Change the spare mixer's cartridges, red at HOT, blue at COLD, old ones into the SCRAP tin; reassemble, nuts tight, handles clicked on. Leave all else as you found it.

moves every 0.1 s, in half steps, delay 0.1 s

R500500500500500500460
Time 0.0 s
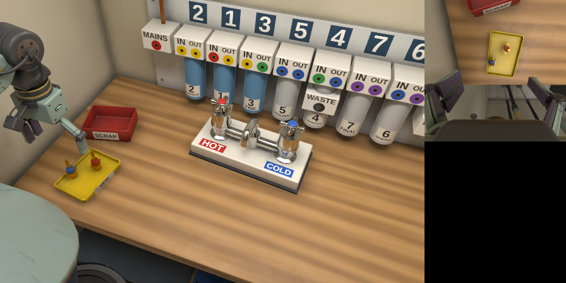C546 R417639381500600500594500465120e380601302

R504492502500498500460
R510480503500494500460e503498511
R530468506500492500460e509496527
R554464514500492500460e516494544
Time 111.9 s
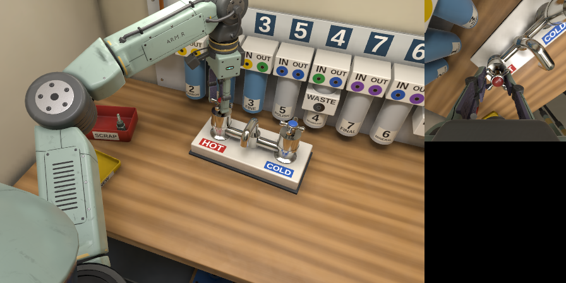C546 R508634413500600500533500405037e439594360

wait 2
R500510500
R500516500
R500522500
R500528500
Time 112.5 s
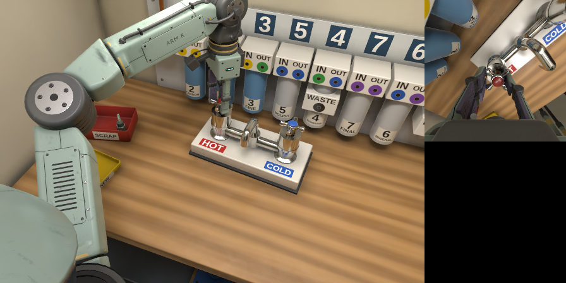C546 R508634413500600500533500405037e439594360

R500528500500500500500
R500526500
R500518500
R500510500
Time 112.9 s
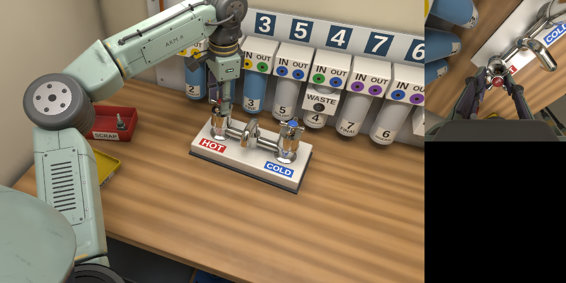C546 R508635413500600501533501405037e439595360

R500502500
R500496500
R500494500
hold
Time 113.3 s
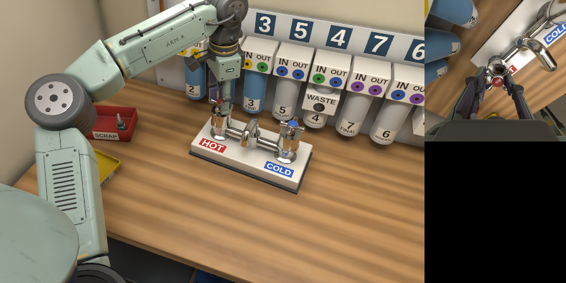C546 R509635413500600501533501405037e439595360

hold
R500494500498500499523
hold
hold
hold
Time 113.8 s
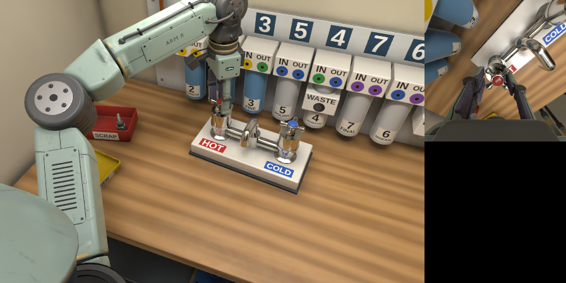C546 R508634413500600500533500405047e439595360

hold
hold
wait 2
R500484500
R500466500500504500500e510482494
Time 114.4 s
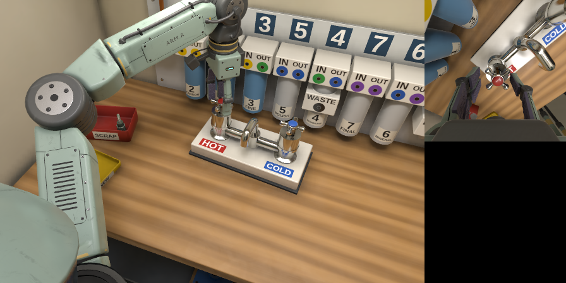C546 R509634413500600500533500405060e439595360

R504452497500518500500e517478493
R513448493500534500500e522482496
R540460480500558500500e535492502
R568476467500576500500e547500508
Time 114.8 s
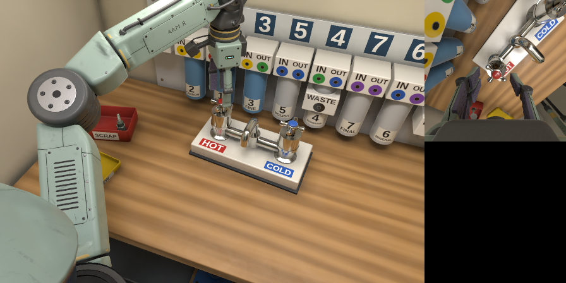C546 R509625413500600500521500402060e442591359

R589490458502582501500e556506513
R601496452500584500500e565508513
R602500449500586500500e570510513
R601502451500584500500e573512510
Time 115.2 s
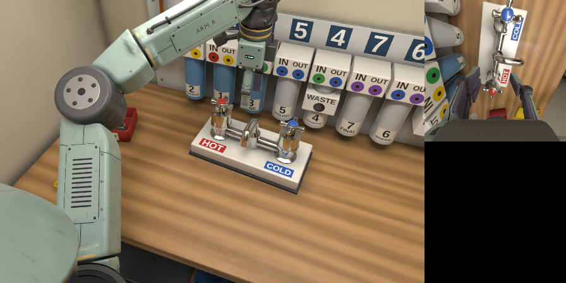C546 R527622404500600500464500407060e454592361

R595506454500584500500e571514507
R584514458500582500500e563516503
R559532472501572498500e537522507
R530546486501554498500
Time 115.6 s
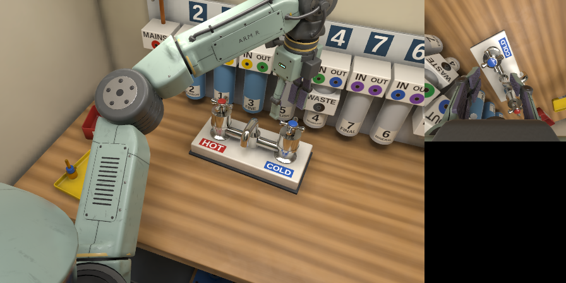C546 R546623395499600500417499445060e469595362

R508548497498530499500
R500542500
R500528500500502500500
R500514500501500498460
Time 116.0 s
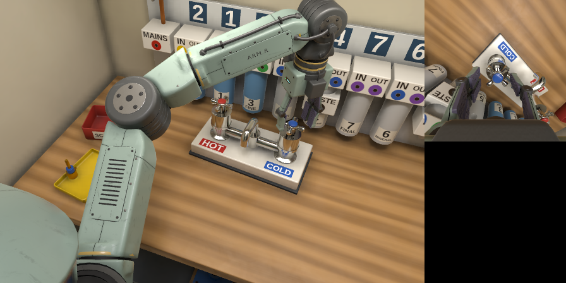C546 R550633393500600500405500468060e470600365

R500506500500500500460
R500504500500500500460
R500500500500500500460
R500500500500500500460
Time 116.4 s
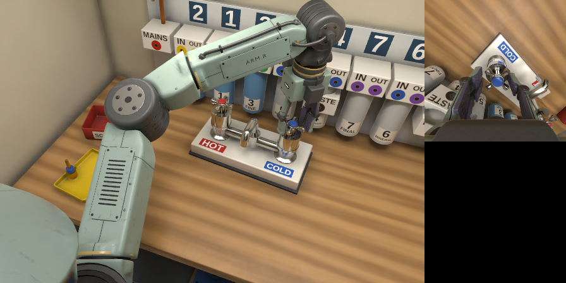C546 R550635393500600500405500468047e469601366

R500500500500498500461
hold
hold
hold
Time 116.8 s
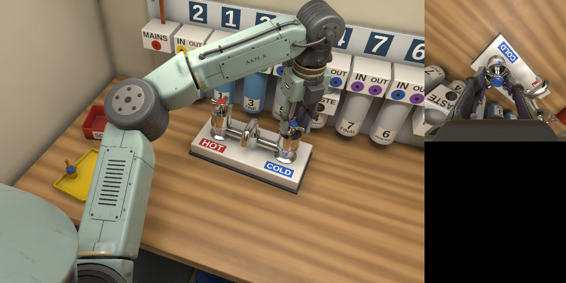C546 R550635393500600500405500468037e469601366

hold
R500500500500500500500
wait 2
R500490500
R500480500
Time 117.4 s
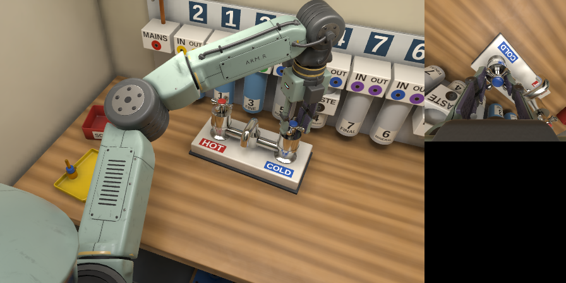C546 R550635393500600500405500468037e469601366

R500470500e506480492
R501472498500504500500
R509470496500522500500
R520474488500544500500
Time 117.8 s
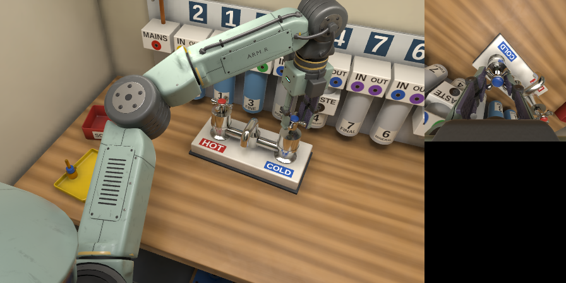C546 R550630393500600500405500468037e470599364

R542488474500558500500
R559506463500564500500e553504493
R568530458500564500500e550514494
R566550459500564500500e545526500
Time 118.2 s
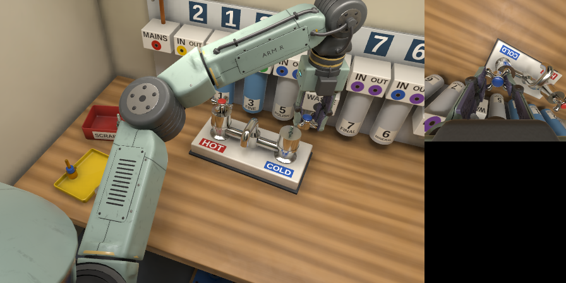C546 R558627388500600500400500506037e478599363

R556572466500564500500e534540508
R549586471501564498500e525548513
R536596478501564498500e512554515
R526596484501562498500e508552515
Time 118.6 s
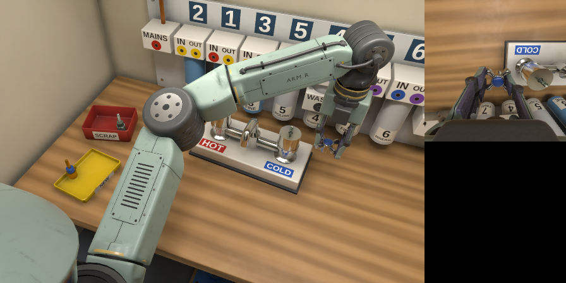C546 R570641380499600500413500550037e486606364

R515590492500558500500e500550513
R507578495498552499500e494544512
R501554498498530499500
R500536500
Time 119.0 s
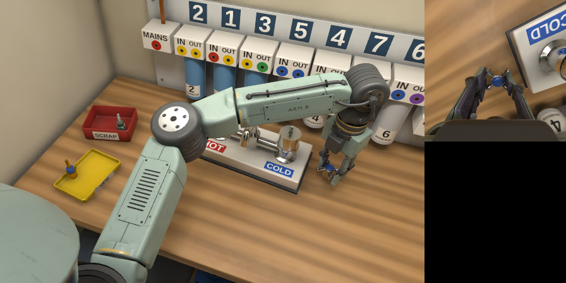C546 R574660378500600500441500581037e486617367

R500522500
R500512500500500500523
hold
hold
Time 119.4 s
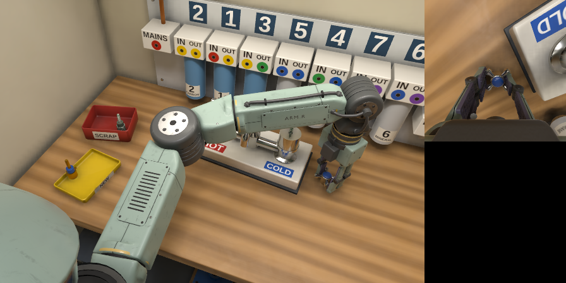C546 R574665378500600500445500584038e486620368

hold
R500500500
hold
hold
